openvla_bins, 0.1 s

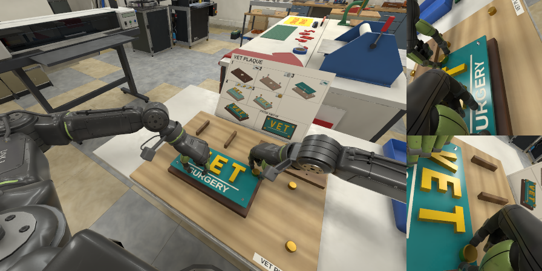R 173 115 537, 0 71 71, -45 -63 63, 14, tips 17 26 125, 15 66 126, 7 45 75, -10 41 67, -22 40 61. L -20 115 538, 1 71 71, -97 -15 17, 19, tips 16 -22 124, 15 -69 126, 7 -43 74, -10 -40 66, -21 -39 59. Base. Camera 531, 0 -71 -70

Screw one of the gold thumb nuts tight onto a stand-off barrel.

128 128 128 128 128 128 45 123 129 128 133 127 128 128 128 128 128 128 128 128 128 128 128 128 128 128 128 128 65 128 128 128 128 128 128 128 128 128 128 128 128 128 128 128 128 128 128
